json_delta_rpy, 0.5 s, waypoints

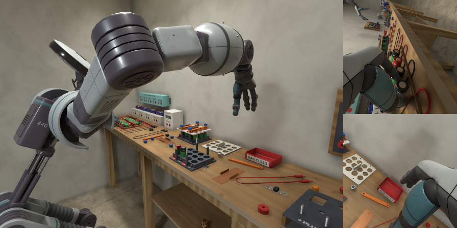R 582 -637 312, 0 0 -100, 100 0 0, 119, tips 21 -14 152, 30 130 154, 6 130 155. L 698 637 34, 68 -23 -70, 19 97 -13, 17, tips 22 -33 154, 23 -85 154, 9 -56 79. Base. Camera -193 -966 464, 70 69 -20, 70 -72 -3

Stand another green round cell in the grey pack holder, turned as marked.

{"right": {"position": {"x": 0.4, "y": 0.5, "z": 0.1}}, "left": {"position": {"x": -4.3, "y": -23.0, "z": 38.4}, "rotation": {"roll": 0.4, "pitch": 3.5, "yaw": -0.3}, "grip": 0.00, "thumb": {"thumb_x": 3.3, "thumb_y": -39.1, "thumb_z": -15.2}, "index": {"index_x": 5.8, "index_y": 34.2, "index_z": -12.4}, "middle": {"middle_x": 0.0, "middle_y": 0.1, "middle_z": 0.1}}}
